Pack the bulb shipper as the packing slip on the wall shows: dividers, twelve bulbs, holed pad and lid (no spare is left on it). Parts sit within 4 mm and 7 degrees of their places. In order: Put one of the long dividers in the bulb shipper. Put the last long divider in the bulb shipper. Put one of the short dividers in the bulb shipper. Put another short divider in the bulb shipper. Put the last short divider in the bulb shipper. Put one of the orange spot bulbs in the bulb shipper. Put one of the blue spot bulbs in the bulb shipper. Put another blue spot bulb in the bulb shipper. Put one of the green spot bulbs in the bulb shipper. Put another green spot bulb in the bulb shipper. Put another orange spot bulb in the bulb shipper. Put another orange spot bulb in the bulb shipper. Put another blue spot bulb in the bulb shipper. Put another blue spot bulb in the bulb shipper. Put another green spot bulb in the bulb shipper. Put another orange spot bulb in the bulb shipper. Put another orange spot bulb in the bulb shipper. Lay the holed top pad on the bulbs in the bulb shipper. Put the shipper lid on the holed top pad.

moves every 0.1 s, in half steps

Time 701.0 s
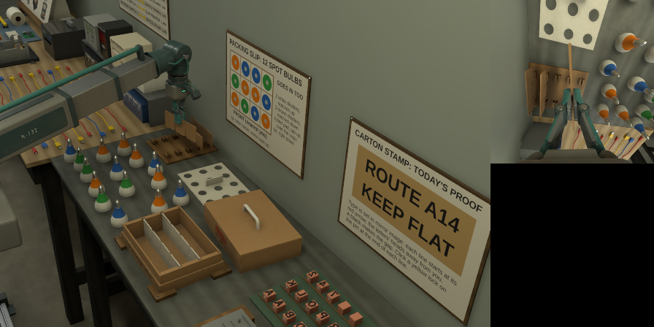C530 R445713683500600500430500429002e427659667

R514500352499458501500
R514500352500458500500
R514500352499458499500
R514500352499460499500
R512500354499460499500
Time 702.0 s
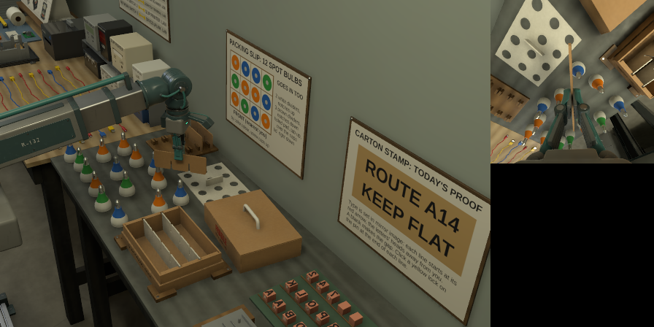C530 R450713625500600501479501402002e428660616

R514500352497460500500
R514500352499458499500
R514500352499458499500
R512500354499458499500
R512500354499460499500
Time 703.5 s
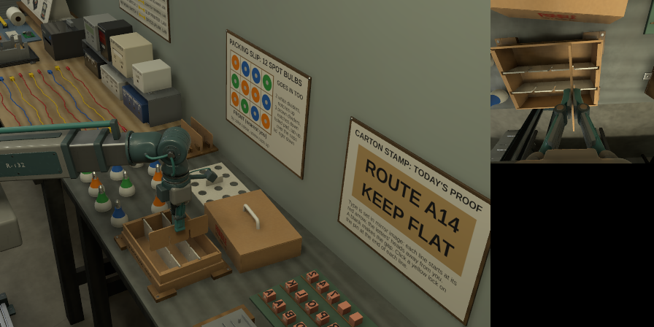C530 R457719549500600500552500414002e432664552

hold
R500506500500498500500
hold
hold
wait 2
R501510501
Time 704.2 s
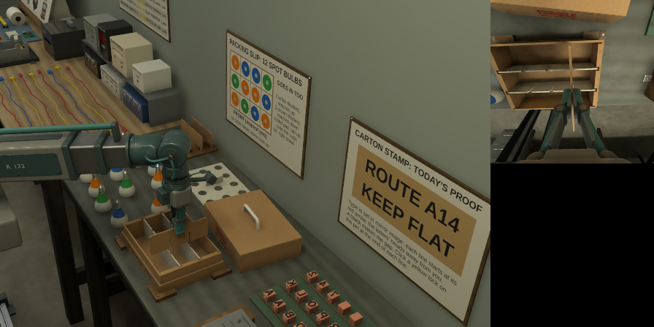C530 R457720549500600500553500415002e432666551

R501518501
R501528501
R501536501
R500544500
R500554500
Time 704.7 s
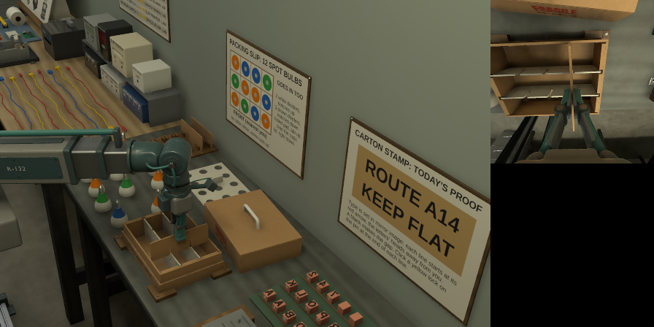C530 R457726549500600500553500415002e432670551

R500562500
R501568501
R501558501
R501544501
R503528500
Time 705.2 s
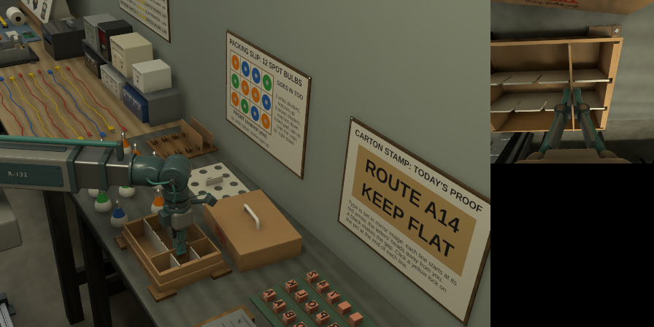C530 R457737549500600500553500415002e432680551

hold
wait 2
R501500501
hold
R501500501500500500516
hold
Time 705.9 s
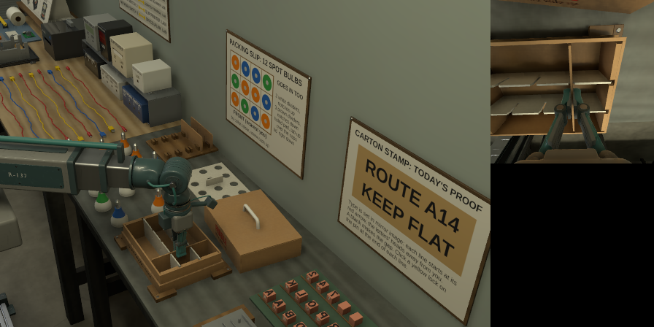C530 R457738549500600500553500415002e432681551

hold
hold
hold
hold
R500498500
R500488500
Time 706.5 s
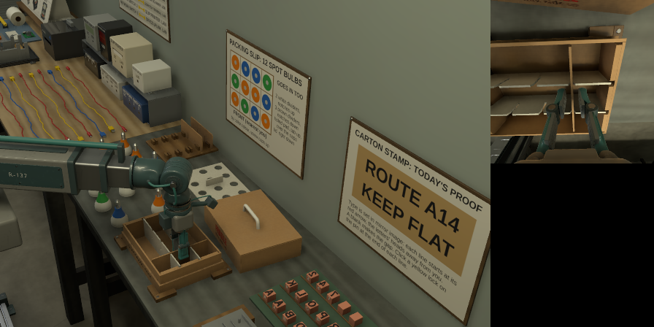C530 R457738549500600500553500415022e432681551

R500474500
R500446500500498500500
R499420504500494500500
R500406527500488500500
R497406557500480500500
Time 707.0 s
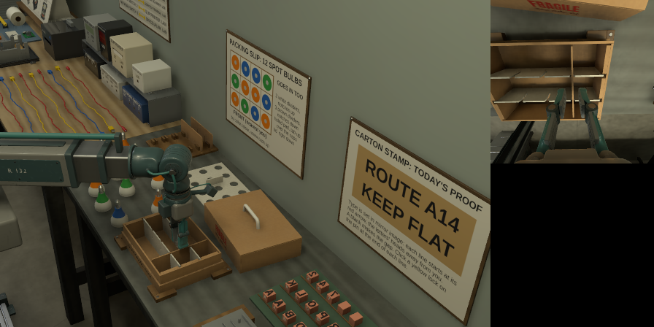C530 R457728550500600500555500417022e432672552

R497430592500472500500
R495456621501466501506
R494480636501462501500
R495494645501460501500
R495500645500460500500
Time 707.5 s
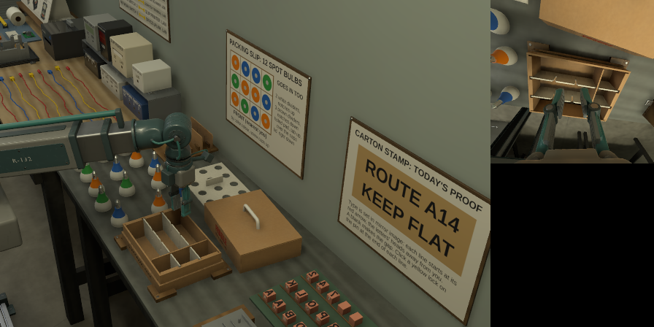C530 R456719572500600500572500430028e432665570

R493502646500462500500
R493502646500462500500
R493502646501462501500
R495502647503462500500
R496502646503462500500
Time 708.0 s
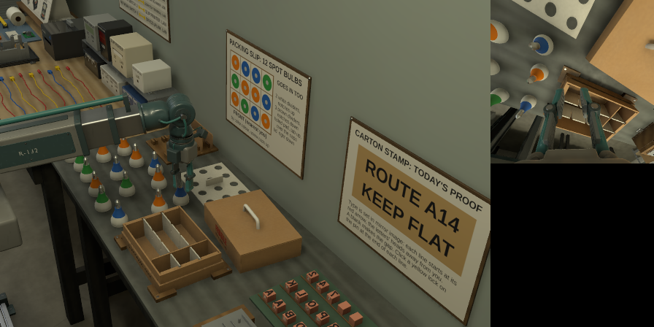C530 R455719600500600499587500451028e432665593

R496502646503462500500
R493502646500460500500
R493502646500460500500
R493502646500460500500
R495500645501462501500
